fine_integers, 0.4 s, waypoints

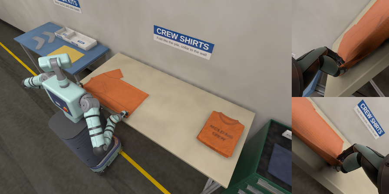R 258 -299 26, 34 0 -94, 94 -1 34, 9, tips 13 27 105, 18 48 107, 3 50 106. L 267 318 26, 35 -1 -94, -94 1 -35, 11, tips 13 -27 104, 17 -50 106, 3 -52 106. Base. Camera -301 -977 1317, 50 39 -77, 58 -82 -3
25815,-29947,2641,20450,20153,3582,933,1288,2706,10461,1800,4806,10653,258,4992,10585,26746,31847,2613,-20160,20458,-3665,1106,1287,-2724,10387,1750,-5012,10598,280,-5168,10582,0,0,0

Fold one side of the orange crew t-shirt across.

25835,-30060,2690,20451,20152,3585,4087,1279,1204,10395,1768,6587,10523,365,6568,10518,26672,31904,2642,-20159,20457,-3661,4066,1298,-1274,10452,1748,-6629,10490,389,-6553,10496,0,11,4
